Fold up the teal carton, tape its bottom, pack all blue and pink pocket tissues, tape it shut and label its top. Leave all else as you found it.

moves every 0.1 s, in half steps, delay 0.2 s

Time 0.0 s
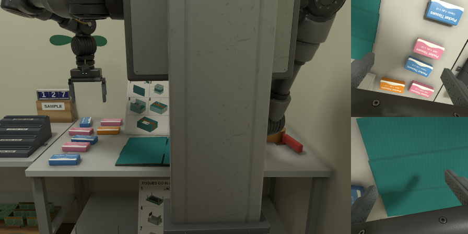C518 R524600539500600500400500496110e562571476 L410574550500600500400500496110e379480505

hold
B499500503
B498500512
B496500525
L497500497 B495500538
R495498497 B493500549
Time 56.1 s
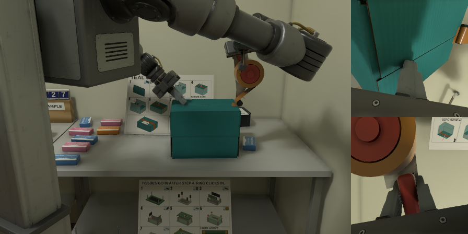C518 R557531560508540591402521499022e570518438 L506577554570569482566427482000e401499565

R390518500501500471500e463534547 L498510501
R424514501500500484500 L498498501
R461510502 L499486504
R486508502 L503482528501514502500
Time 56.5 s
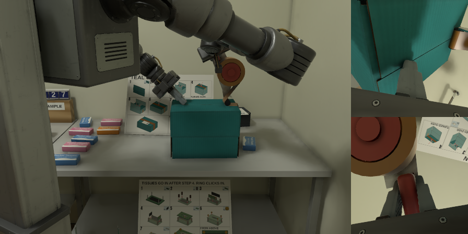C518 R533532560517536592411545499022e565523446 L506577554571568482566427482000e401499565

R485508500 L512486555501530502500
R469510500499498498500 L516496570501542502500
R449512501498498494500 L517504566500542500500
R436512500498500492500 L509516543500528500500
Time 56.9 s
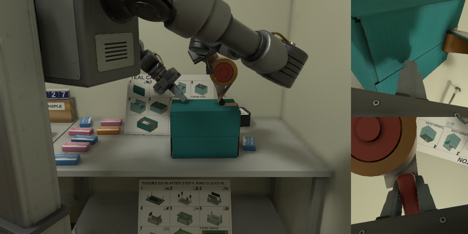C518 R527533560519535592412548499022e563525449 L506575559568569476565428476000e404496564

R428512500500500494500 L503530518
R409512501500500492500e477470562 L499526502
R395514501499498490500e473430594 L498516499
R393516501499500488500
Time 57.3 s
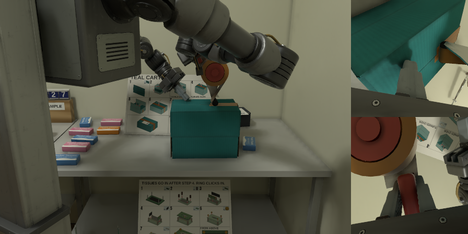C518 R516534560521534592416554499022e559526455 L508577568561569462559428464000e415499559

R403520500498500486500
R403520502500500485500
R395522501500500484500 L498514501
R384520499500500484500
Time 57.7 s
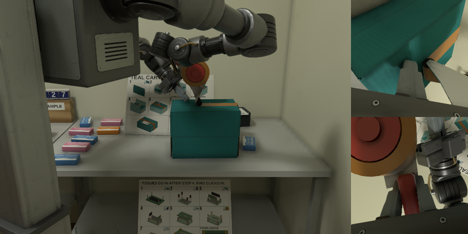C518 R497535559524532592421561499022e551506476 L508577567562569462559428464000e415500559

R386522499497500482500
R391522502498498484500
R405524500500498484500
R419524500500500485500
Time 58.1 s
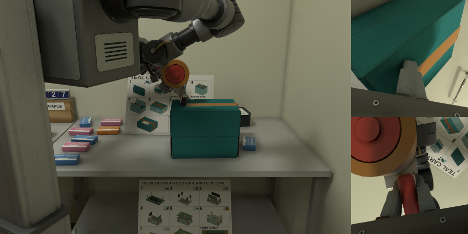C518 R475539559528528592430571500022e529496494 L508577568562569462558427464000e416500559

R438524502499500488500
R459528502499500490500
R486528502501500487500
R504534501499500488500
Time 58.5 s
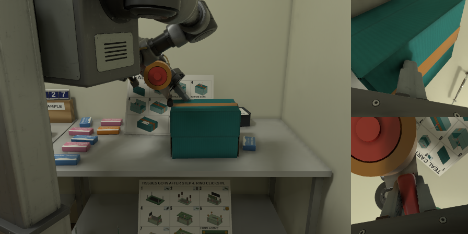C518 R459543559531525592439579499022e512500501 L508577568562569462559427464000e416500559

R517534502
R521538503
R519540503
R513544503500500492500
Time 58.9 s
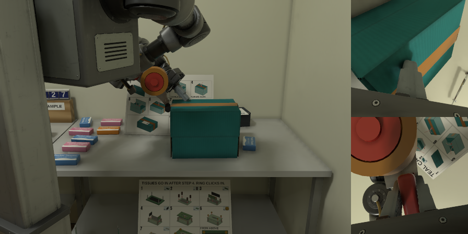C518 R457550559532524592442581499022e508503501 L508577568562569462558427464000e416500559

R509538502
R508526500e497514497
R509514502
hold
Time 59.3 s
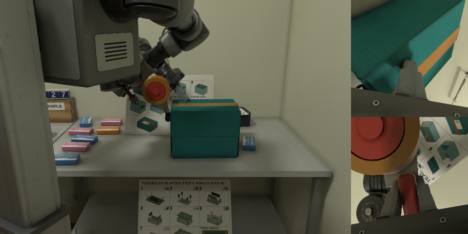C518 R458557559531524592441581499023e507505501 L508577568562569462558427464000e415500559

hold
hold
R527482501500500508500
R548464502500500525500
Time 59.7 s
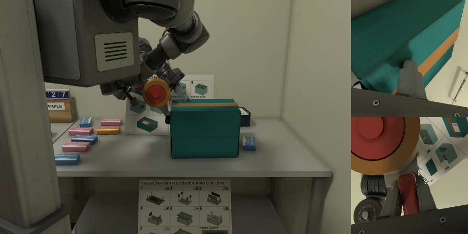C518 R458560559531524592441581499023e507507500 L508577568562569462558427464000e415500559

R563454502499500535500
R561456503499500535500
R561460503499500535500
R559466503499502535500
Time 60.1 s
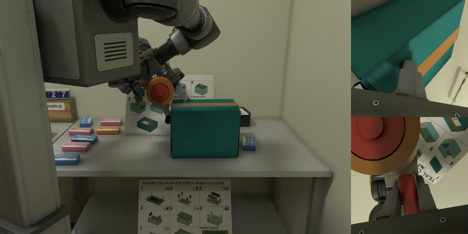C518 R465555559527529592429570499023e518503498 L508577568562569462558427464000e416500559

R546476502500500525500
R528488503501500512500
R495488503501500498500
R468476502
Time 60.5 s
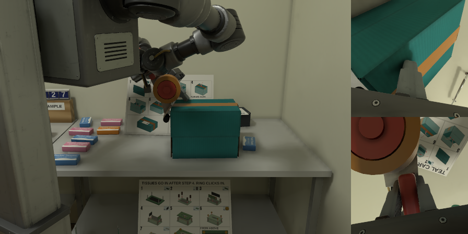C518 R473549559519536591414551498023e534506490 L509577568562569462558427464000e415500559

R459436484500500494500
R472400464499500496500
R501392454498500492500
R526410458496500486500e528490489
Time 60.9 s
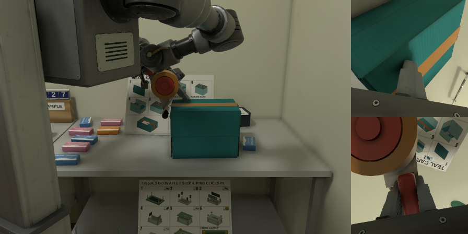C518 R471545559519535592413549499022e532506491 L509577568562569462559427464000e415500559

R558448468494500477500e541490477
R583484478489498466500e558496462
R610524488482498455500e570510445
R627550490478496448500e576510433
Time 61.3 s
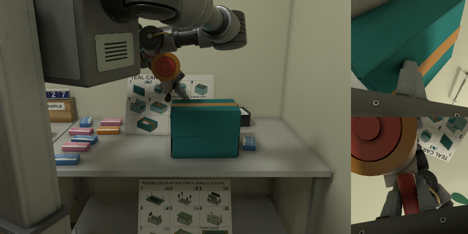C518 R473526549522537591418557497022e537505488 L509577568562569463559428464000e416500559

R633566488475496444500
R634570482472494441500
R630572476468492442500
R629572471465490443500
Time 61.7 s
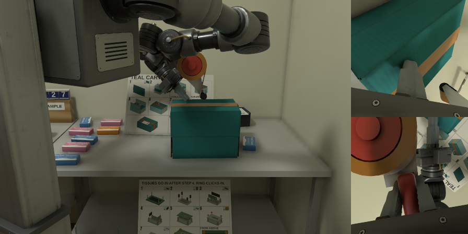C518 R496534547532539586440579486022e551507476 L509577568562569462559427464000e415500559

R627574463463488444500
R626572459461486444500
R623572456459482445500
R618574453455478448500
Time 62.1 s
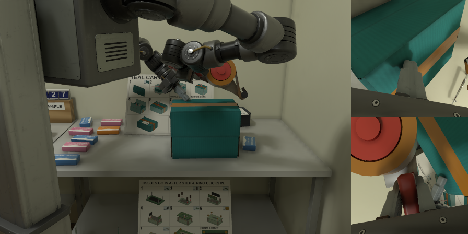C518 R521548541542544580475590463022e563511459 L509577568562569462559427464000e415500559

R617574451451474449500e525542388
R615578449450472449500e519532398
R613580450448466452500e519500423
R610582455445460454500e522472449
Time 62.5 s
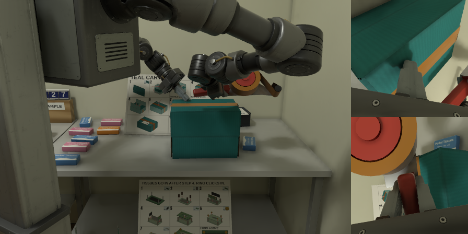C518 R544563532547551572514577437022e571517437 L509577568562569462559427464000e415500559

R607584460442454459500e520464466
R603590461439448464500e515466479
R598594464441442470500e511470495
R591594470443436478500
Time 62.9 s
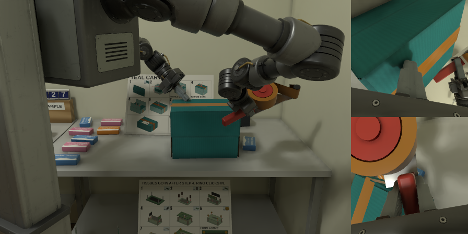C518 R566580523545562564552540424022e575515425 L509577568562569463559428464000e415500559

R580590473449432486500
R570584474455430495500
R555578471466434503500
R543572474475444507500
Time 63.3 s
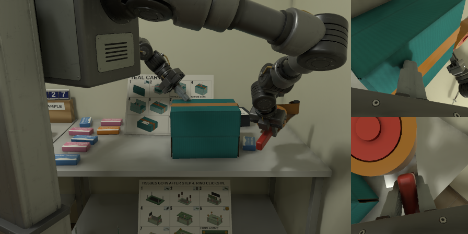C518 R584599516530580551585502447022e576510426 L509577568562569463559428464000e415500559

R529568478486458508500
R519564485493470506500
R510562489497484503500
R503558497499492502536
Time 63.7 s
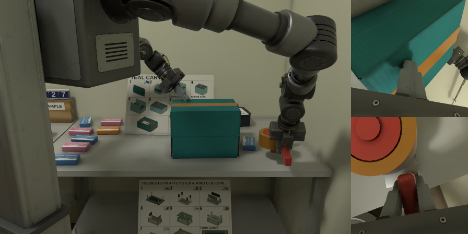C518 R593612511510590542598498482022e574512434 L509577568562569463559428464000e415500559

R501538502
hold
hold
hold
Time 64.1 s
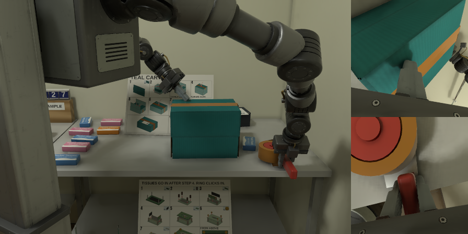C518 R594625509503592540600500493028e569519440 L509577568562569462559428464000e415500559

hold
hold
hold
hold
hold
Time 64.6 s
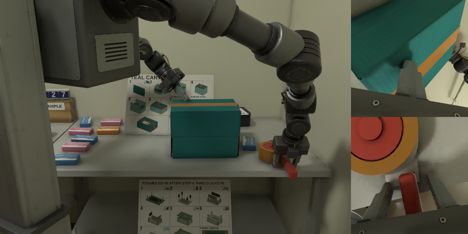C518 R594625509503591541600500493058e569519439 L509577568562569463559427464000e415500559

hold
hold
R501502502
R501504504
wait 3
R498458509502498499500 L478494493493494504540
R495416520506496500540 L455476487483488506540
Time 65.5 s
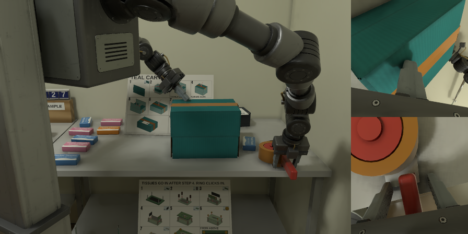C518 R594625509503591540600500493058e569520440 L509577568562569463559427464000e415500559

R492394541511492501540 L431474481469476508540
R480406559516488504540 L421484475459466509540
R477424585522484505540 L418506470446452508540
R474438608528480505537 L421524473437442506540e367566512
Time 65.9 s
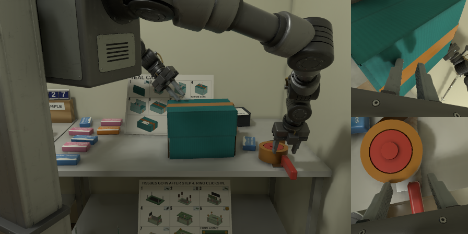C518 R593611514501589545600501496066e573512436 L500574565564566460564426481028e405497564

R475454624532478502500 L432538478435436503540
R474462631533476502500 L441550487433432503540
R473478625532480502500 L451566496433430505537
R503508510498500501500 L503506510498500501500
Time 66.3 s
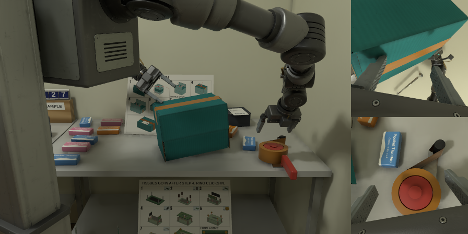C518 R588598534492579561599503510110e572510442 L488569560580549464560428535080e380506567

L515508502515516500490
R529516451 L529512501519514501500
hold
hold
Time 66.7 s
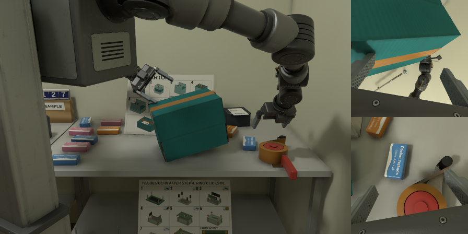C518 R587598539491578562599502512110e570511446 L486568563584544467555433549098e373510566

R490494503
hold
L500510500
hold
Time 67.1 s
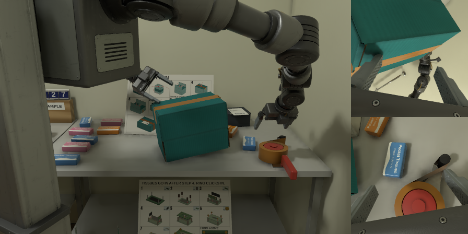C518 R587597538491578562599502512110e570511446 L486568562584544467555432549086e372512566

hold
hold
hold
hold
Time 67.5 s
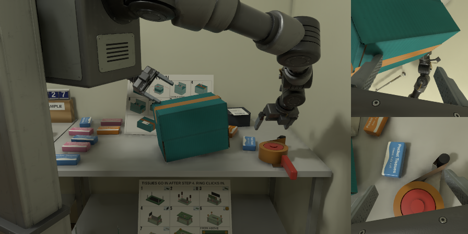C518 R588598538490578562599503512110e570511446 L487568562584544468555432549085e372512566

hold
L502508499
L499498498
L498486499e497484505
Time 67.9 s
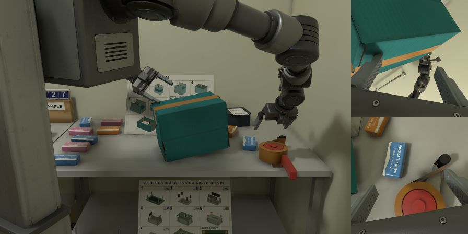C518 R588598538490578562599503512110e570511446 L486568562584544468555432549086e372512566

L498474499e495478505
L500462500e496474507
L501452498
L502446499
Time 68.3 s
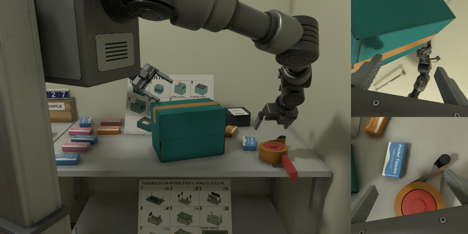C518 R588598538490578562599503512110e570511446 L486565562583545468555433549087e371509566

L500458500
hold
hold
hold
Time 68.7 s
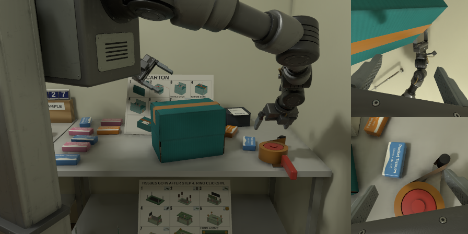C518 R588598538490578562599503512110e570511446 L486557562583545468555432549087e369504568

L502500499
hold
hold
hold
L502500499
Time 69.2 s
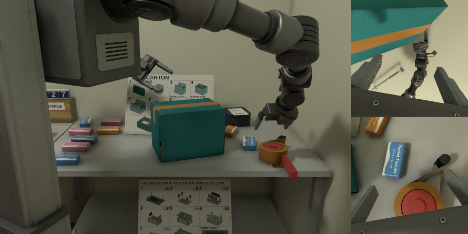C518 R588598538490578562599503512110e570511446 L486557562583545468555432549087e369504568

hold
hold
hold
L498500499 B500500501
B502500511
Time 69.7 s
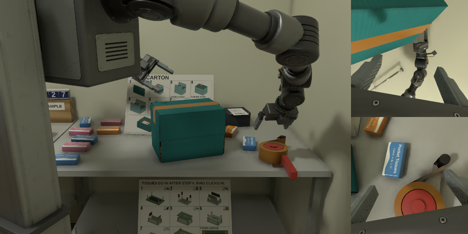C518 R588598538490578562599503512110e570511446 L487557562583545468555432549087e370504568

B505500527
R497500505 B507500540
L496502507 B507500538
B505500526
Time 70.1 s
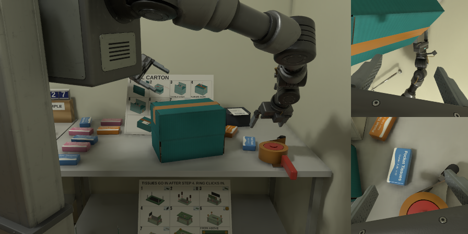C518 R583598547487578562599503517110e570511452 L481556565585545472553432551087e365504567

hold
R506498490 L506496490
hold
hold
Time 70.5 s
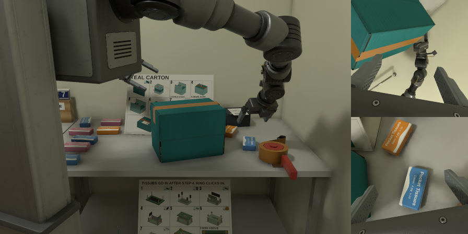C518 R575598559484578560597502523110e568511466 L472557572587544477549432555087e355504564

hold
hold
hold
R501500498
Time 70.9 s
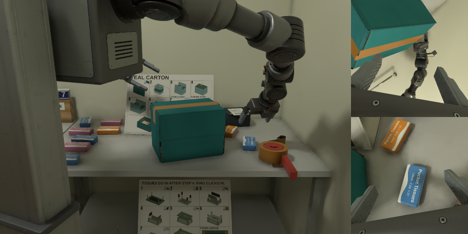C518 R576598558484578561597503523110e569511465 L473557571587545477549432555087e356504564

hold
L502500499
hold
R478496518507490502500 L488516485490488501523
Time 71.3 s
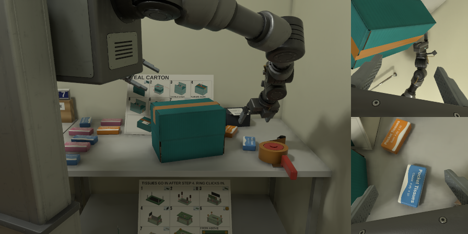C518 R576598558484578561597503523110e568511465 L473557571586545477549432555087e356504564

R444490546520470505500 L471542454472466503500
R414496560529458507500 L458568426455446503500
R408514551526462506500 L455576421449440501500
R426524532519474503500 L459580422448438497500
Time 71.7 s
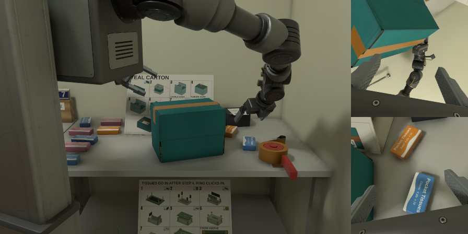C518 R570597564474572564594503535110e567512467 L470562565588544484542440568098e352508562

R460516514 L472584423447438493500e461600436
L490590428448440491500e484608430
L508594436452446490500
L523590453460456490500
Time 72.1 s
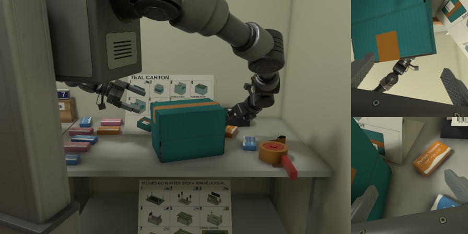C518 R557600570463565567587500549110e560519473 L463578551591540507506470595110e340527551

L533584469470466489500
L533568483481476490500
R500502500 L527546491488484495500
L515524496493492498500
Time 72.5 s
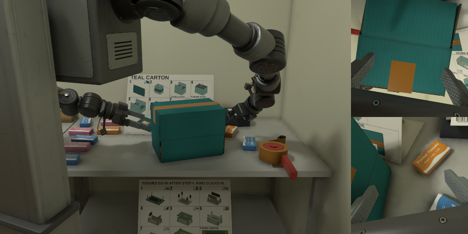C518 R558600569463565567587500549110e560519472 L467595542590538523477496597110e344547537

hold
hold
L500500500
hold
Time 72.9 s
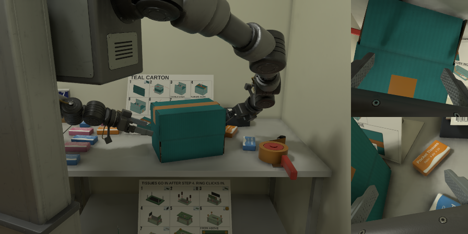C518 R558600569463565567587500549110e560520472 L470599541589537526472500596110e348553532

hold
hold
hold
R500498500
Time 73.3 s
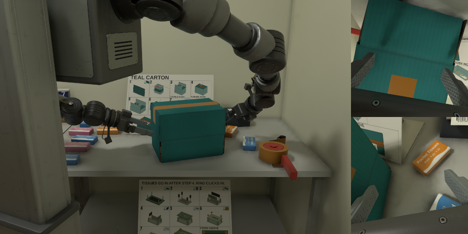C518 R558600569463565567587500549110e560520472 L470599541589537526472500596110e348553532

hold
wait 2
R491500496501498502500 L511500501
R480500493 L522498505
R473500491 L531498506500498500500
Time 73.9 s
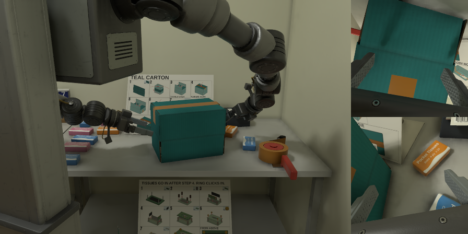C518 R558600569463565567587500549110e560519472 L470599541589537526472500596110e348553532

R473500491 L529500507e529500507
L519500503
R487496497 L507494504501500498500
R485478500 L507474504506500484500
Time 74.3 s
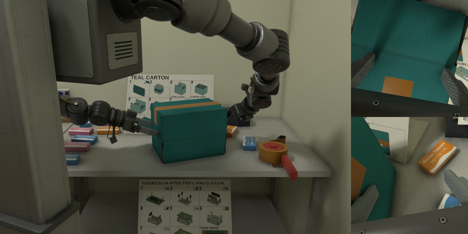C518 R554600568463564567587500549108e562519470 L475600542589538526472500596110e353554533

R487452497 L509450504517500469500
R491422490 L514420498549506467500
R493406481501500502500 L517404494586512473500
R496430476501502502500 L518424489607516489500e520500505
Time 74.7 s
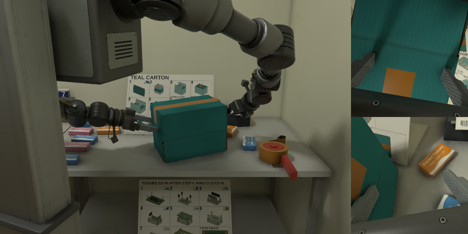C518 R554595568463564567588499548108e564516468 L475594542593525528472497596110e352555531

R496468476499502502500 L515464488606516503500e525494516
R496496478499502502500 L516492490603514515500e528488522
R497504480499502502500 L516502492603510521500e528488522
R496518478 L514516490602506525500e529490517
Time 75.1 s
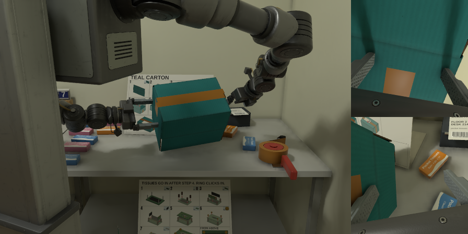C518 R556583563465564568589499546108e572508461 L476582540596501527480438576110e353555531

R495530474499502502500 L513528488602504525500
R495534474 L513532488602506525500
R496530476499502504500 L514528490600506526500
R496512478501502504500 L514510490602504525500
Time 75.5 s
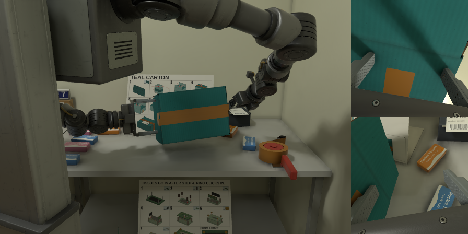C518 R558587559467565569590499543108e573509457 L478586538597499523494402519110e358554533

R496498476501502502500 L516496490602504525500e532480527
R495490474501502502500 L514490490603502523500e530476529
R495496474499502502500 L514494490603504523500
R496504476499502502500 L514502490601512532500
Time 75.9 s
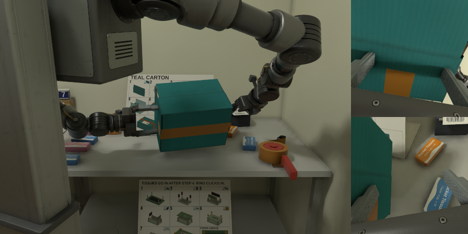C518 R559589555469564570591499541107e574510452 L479588536598499519509412453110e362553536

R496512476499502502500 L514510492598518545500
R496530476499502502500 L511524493598518557500
R494546477499502502500 L510542491588514562500e529454540
R492570484 L509566494558510555500
